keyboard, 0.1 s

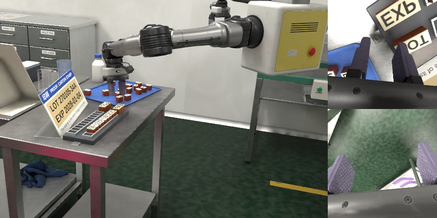R 318 271 2098, 0 100 0, 86 0 51, 94. L -171 483 1486, 12 97 -19, -85 0 -53, 35. Base. Camera 572, 2 35 94, 100 -5 0

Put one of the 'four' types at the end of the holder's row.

L> d6 w28 k1 q5 l1
